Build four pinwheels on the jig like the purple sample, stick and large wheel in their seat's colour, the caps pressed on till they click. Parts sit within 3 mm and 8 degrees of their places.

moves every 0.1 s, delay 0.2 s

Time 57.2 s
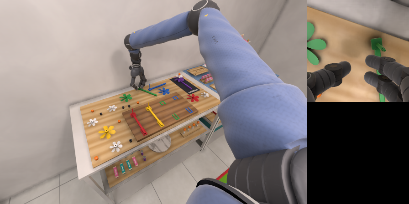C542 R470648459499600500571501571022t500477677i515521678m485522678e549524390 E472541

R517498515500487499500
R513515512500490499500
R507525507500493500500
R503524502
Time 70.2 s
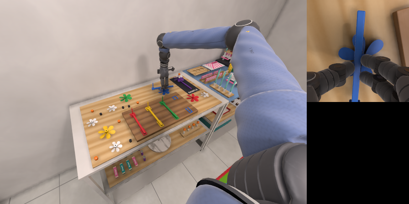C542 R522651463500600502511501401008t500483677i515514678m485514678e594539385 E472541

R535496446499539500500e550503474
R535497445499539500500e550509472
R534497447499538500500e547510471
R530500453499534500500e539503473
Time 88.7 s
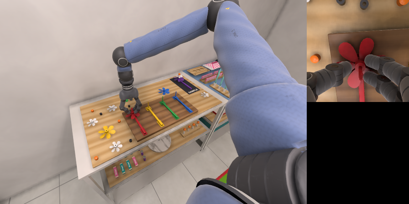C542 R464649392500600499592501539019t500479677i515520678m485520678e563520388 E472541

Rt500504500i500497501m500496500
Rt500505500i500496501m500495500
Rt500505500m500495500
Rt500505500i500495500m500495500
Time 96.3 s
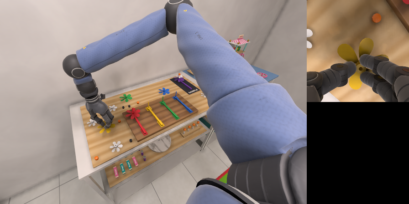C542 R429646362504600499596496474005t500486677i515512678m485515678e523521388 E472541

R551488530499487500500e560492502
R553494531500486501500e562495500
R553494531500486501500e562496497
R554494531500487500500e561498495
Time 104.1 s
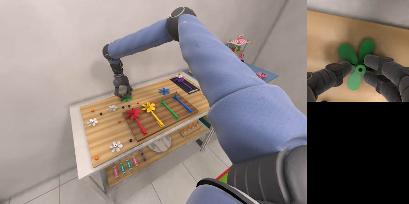C542 R443658442504600503580495559019t500479676i515519678m485520678e528529390 E472541

Rt500505500i500495500m500496500
Rt500505500i500495500m500502500
Rt500505500i500495500
Rt500500499i500495500m500502500
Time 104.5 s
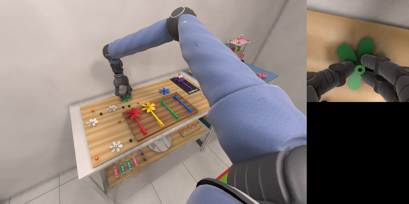C542 R443658442504600502580495559009t500484677i515513678m485517678e528529390 E472541

Rt500502499i500499499m500499500
Rt500504498i500498498m500497499
Rt500505498
Ri500498499m500497499
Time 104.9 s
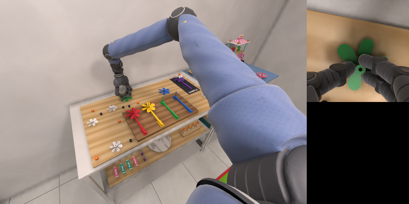C542 R443658442504600502580496559008t500484677i515510678m485519678e529529390 E472541

hold
hold
R502497499
R506493497501501500500
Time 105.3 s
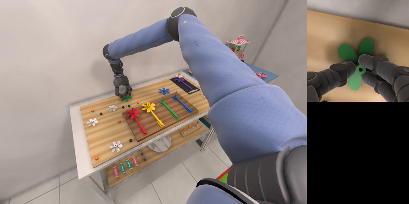C542 R443658442504600502580496559006t500485676i515510677m485518677e529529390 E472541

R517488493500503500500
R530484489500504501500
R543480484500505501500
R552479481499506501500
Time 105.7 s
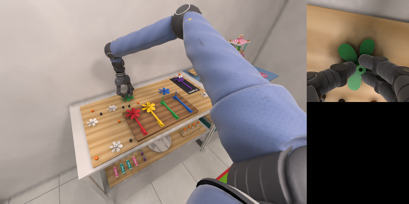C542 R449654440504600503582495557006t500486676i515510677m485518677e533527390 E472541

R554478480499507501500
R555479480499508500500e558488493
R555479480498507500500e558489490
R556479480498507500500e559490487
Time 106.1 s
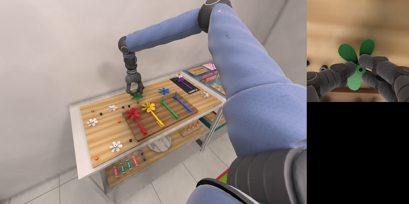C542 R469645432502600503587497550006t500486676i515510677m485518677e558521389 E472541

R557480479499507500500e560492484
R556479479499508500500
R555480480498507500500
R553482481498507500500
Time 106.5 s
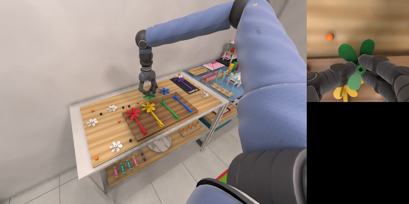C542 R493637424501600502592499540006t500486676i515510677m485518677e584517383 E472541

R547491483499506500500
R537500486499505500500e537506484
R522508491
R509510496
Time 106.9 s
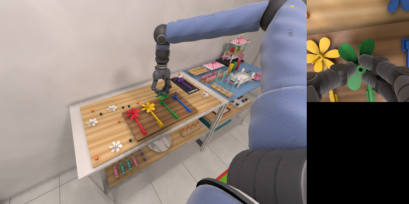C542 R511631417499600501595501532006t500486676i515510677m485518677e607517374 E472541

R502507498
hold
R500500498500501500500
R500500499
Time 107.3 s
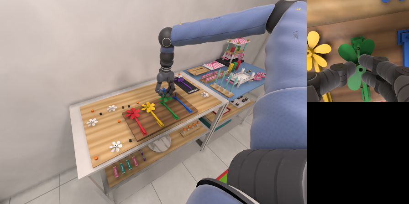C542 R518634415499600500595501530006t500486676i515510677m485518677e613519372 E472541

hold
hold
hold
R495500506
R491501513500499500500
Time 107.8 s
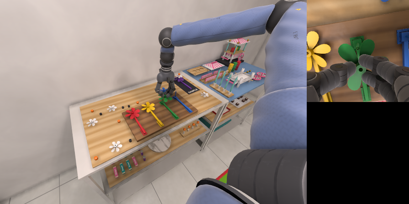C542 R518634415499600500596501529006t500486676i515510677m485518677e613519372 E472541

R489502514
R491502511
R496503506501500500500
R499505501
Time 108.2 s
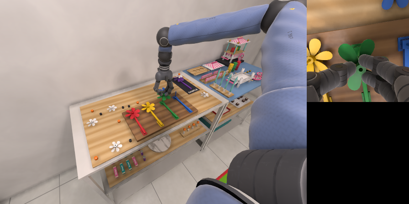C542 R515635420499600499595501530006t500486676i515510677m485518677e609519374 E472541

R500509498
R499512498
R499509498
hold
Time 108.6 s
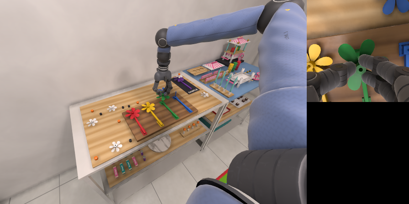C542 R514637422499600500595501530006t500486676i515510677m485518677e607520375 E472541

hold
hold
hold
hold
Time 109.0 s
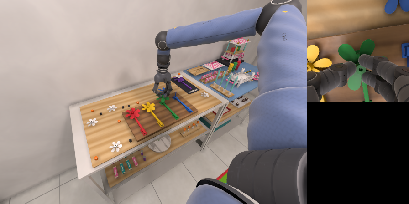C542 R514639421499600500595501530006t500486676i515510677m485518677e607521376 E472541

R500505499
R500512499e498503502
R500519499
R499521499
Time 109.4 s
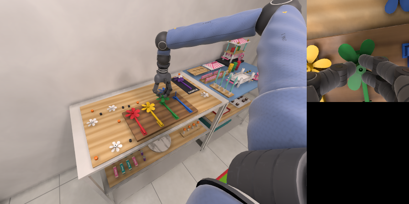C542 R514641421499600500595501530006t500486676i515510677m485518677e607522376 E472541

R500519498
R500512498t500502500
R500506499t500501500i500499500m500499500
Rt500499500i500501500m500501500
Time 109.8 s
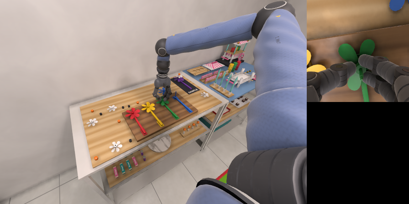C542 R514649421500600500595500530006t500486676i515510677m485518677e606525377 E472541

Rt500498500i500503500m500502500
Rt500497500m500503500
hold
Rt500498500i500504500m500501500
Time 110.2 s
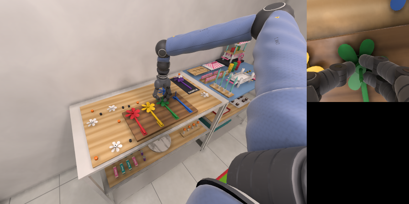C542 R514650421499600500595501530009t500484676i515512677m485519678e606526377 E472541

Ri500504500
R499499498m500499500
R499492498t500499500i500503501m500497500
R500484499500501500500t500496500i500505501m500501500
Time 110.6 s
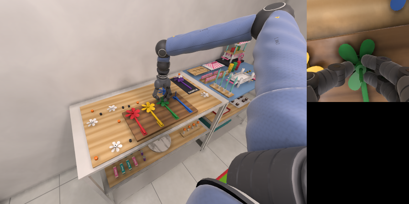C542 R514650421499600500595501530013t500482676i515515677m485520678e606526377 E472541

R500474499500502500500
R501468499500503500500e503485494
R500472499500503500500
R500482499t500499500
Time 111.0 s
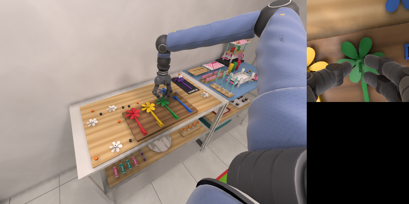C542 R514642421499600500596501528019t500479676i515520678m485521678e607523376 E472541

R500492498500501499500
hold
hold
hold
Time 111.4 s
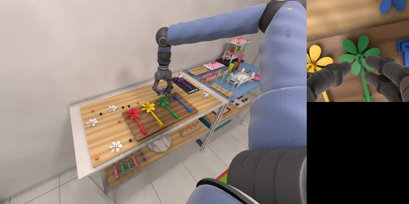C542 R514635421500600500597500526021t500478677i515521678m485521678e608519374 E472541

R500498502
R500497506
R502503518
R504511532500500499500i500499500m500501500
R506519545501500498500t500503499i500497499m500498500
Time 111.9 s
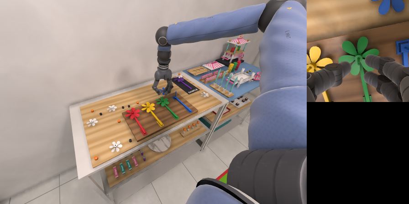C542 R515634423500600500597500526021t500477677i515521678m485521678e607519375 E472541

R507523552501500498500t500501500i500499500m500499500e473508514
R507524554501499498500t500504499i500497499m500497500
R507523553502499498500t500500501i500501500m500500501
R507521546502500498500
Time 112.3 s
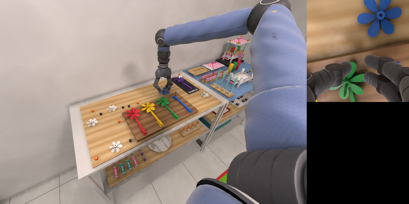C542 R517641440502600500597499526018t500479676i515519678m485520678e599521379 E472541

R506518536
R503513522502500499500t500499500
R502510510
hold
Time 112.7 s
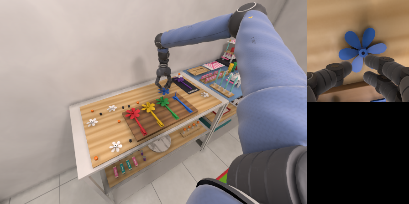C542 R520650460504600500596496526019t500479677i515520678m485520679e587526385 E472541

R500502499
hold
hold
R499505499500502500500
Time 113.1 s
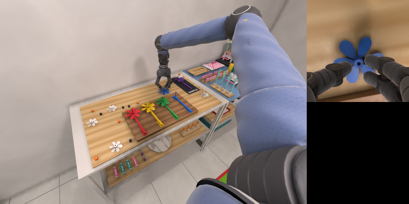C542 R521653463504600501596496526019t500478677i515520678m485521679e585528386 E472541

R499511500500504500500
R499513500
R499511499
R500506498
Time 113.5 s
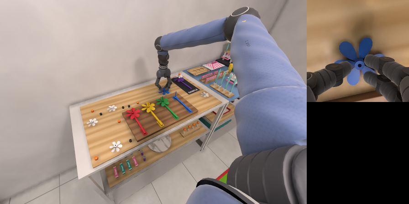C542 R521655464504600501597495524019t500478677i515520678m485521679e585530386 E472541

R500502498
Rt500505500i500496500m500494500
hold
Rt500505500
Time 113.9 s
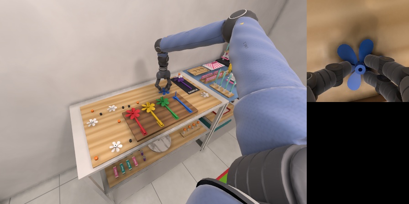C542 R521658464504600501597495523019t500479677i515520678m485520678e584531387 E472541

Rt500505500i500496501m500499500
Rt500505500i500496501
Rt500506500i500496500
Rt500506500i500494500
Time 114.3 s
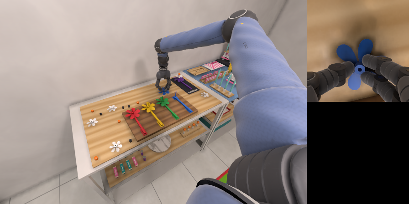C542 R521658464504600501597496523011t500483677i515516678m485515678e584531387 E472541

Rt500507499i500494499
Rt500507499i500494500
Rt500506497i500498498m500496498
Rt500507497i500498498m500495498
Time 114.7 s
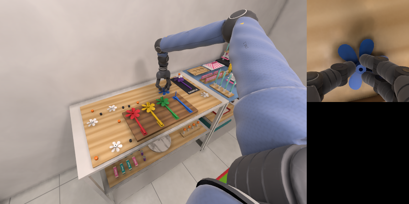C542 R520658464504600501597496523007t500485678i515511679m485517679e585531387 E472541

hold
Rt500508497i500496499m500494498
hold
hold
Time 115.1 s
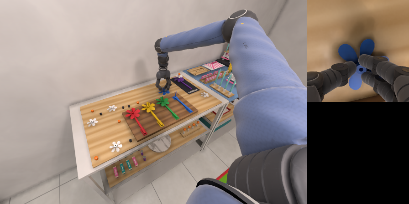C542 R520658464504600501597496523005t500486678i515510677m485517678e585531387 E472541

R501493499
R501482498
R502464495e504479494
R506451489
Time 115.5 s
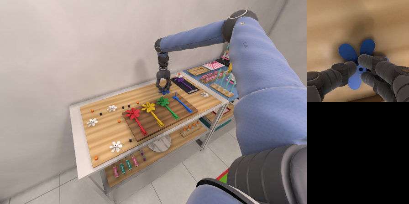C542 R521657464504600501597496523003t500487677i515509678m485516678e585531387 E472541

R516452475500499501500
R527464461499498501500
R535476451499497502500
R537485447499497502500
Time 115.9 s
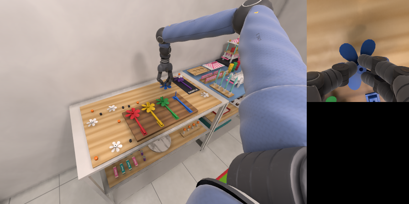C542 R524640459504600502597496524003t500488677i515509678m485516678e593521381 E472541

R535493449498497502500e553505473
R529499456498497501500e543506476
R518504470498498501500
R510508483
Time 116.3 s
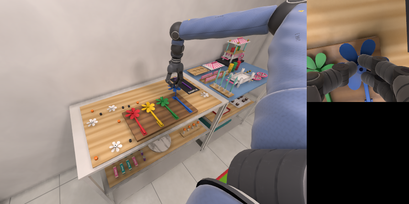C542 R538632438500600502596499528003t500488677i515509678m485516678e618520369 E472541

R504507493
hold
hold
hold
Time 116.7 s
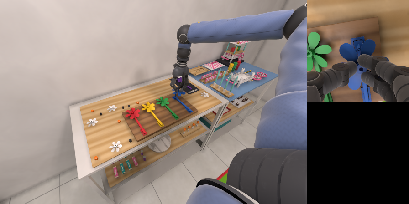C542 R543634430499600500596501530003t500488677i515509678m485516678e626523364 E472541

hold
R495500505500499500500
R491501512500498500500
R490501514
R492501511501499500500
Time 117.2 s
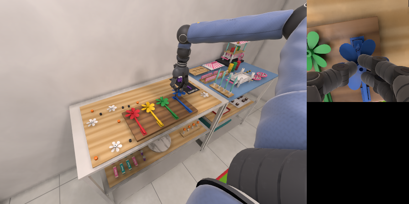C542 R543634431499600500595501530003t500488677i515509678m485516678e625523365 E472541

R496503505501499500500
R499506500
R500509499
R499511499
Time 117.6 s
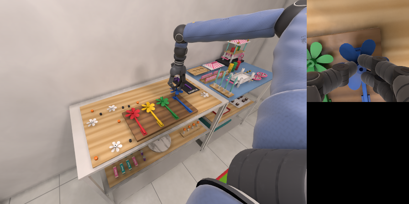C542 R540635436500600500595500532003t500488677i515509678m485516678e621522368 E472541

R499508499
hold
hold
hold
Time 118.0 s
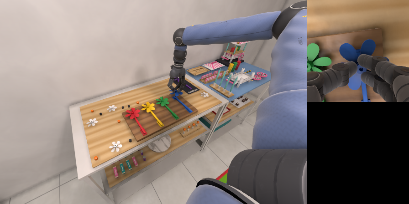C542 R540639436500600500595500532002t500488677i515509678m485516678e620524369 E472541

hold
R500505498
R500512498
R500519499e496505504
R499521499
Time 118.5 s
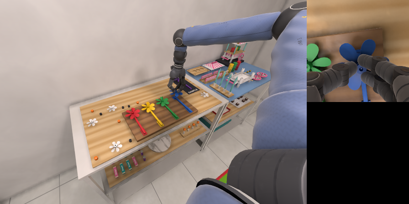C542 R540641436499600500595500532002t500488677i515509678m485516678e620524369 E472541

R499517499
R499512499t500504498i500498499m500496499
R500506498t500501500i500499500m500499500
Rt500499500i500501500m500501500
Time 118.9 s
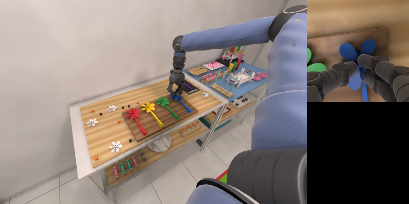C542 R540649436500600500595500532002t500488677i515509678m485516678e619527370 E472541

Rt500498500i500503500m500502500
Rt500497500i500504500m500503500
Rt500496500i500505500m500504500
Rt500494499i500509500m500506499
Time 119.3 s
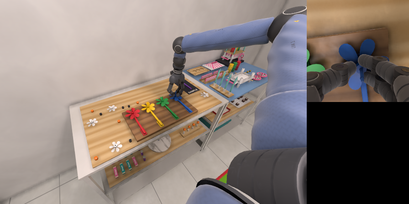C542 R540650436499600500595501532006t500486677i515510678m485518679e619528370 E472541

Rt500496499i500509500
R500500499i500508501
Ri500502501m500499500
R499499499i500499500
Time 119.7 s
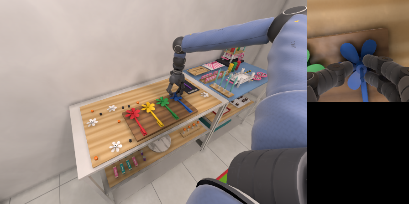C542 R540650436499600500595501532018t500481677i515518677m485523678e619528370 E472541

R499492499i500498500m500497500
R500484499500501500500t500497500i500501500m500500501
R501474499500503500500m500499500
R501469499500505500500
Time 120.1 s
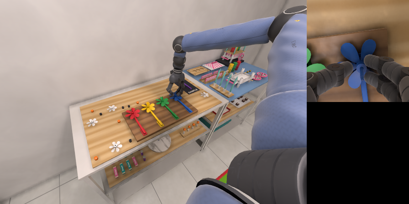C542 R540647436499600500595501532017t500480676i515519678m485521678e619527370 E472541

R501473499500504500500m500499500
R500482499500503499500e499491498
R500492499
R499497499
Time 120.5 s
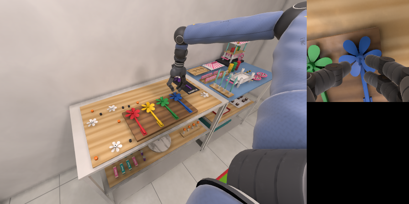C542 R540636436499600500596501527021t500478677i515521678m485521678e621524368 E472541

hold
hold
R497493497
R490488496
